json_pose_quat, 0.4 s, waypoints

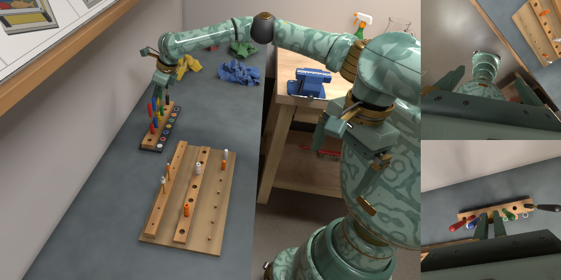R 531 -635 1007, 28 -19 -94, -57 -82 0, 13. L 348 -3 1199, 0 0 -100, 0 -100 0, 110. Base. Camera 737 230 1587, -33 -67 -67, -91 41 4
{"right": {"position": [0.531, -0.635, 1.007], "rotation": [0.051, 0.940, -0.292, 0.166], "gripper": 0.013}, "left": {"position": [0.348, -0.003, 1.199], "rotation": [0.000, -1.000, 0.000, 0.000], "gripper": 0.110}, "base": [0.000, 0.000, 0.000]}

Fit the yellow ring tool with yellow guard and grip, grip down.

{"right": {"position": [0.532, -0.636, 1.006], "rotation": [0.050, 0.941, -0.292, 0.164], "gripper": 0.029}, "left": {"position": [0.349, -0.003, 1.199]}}
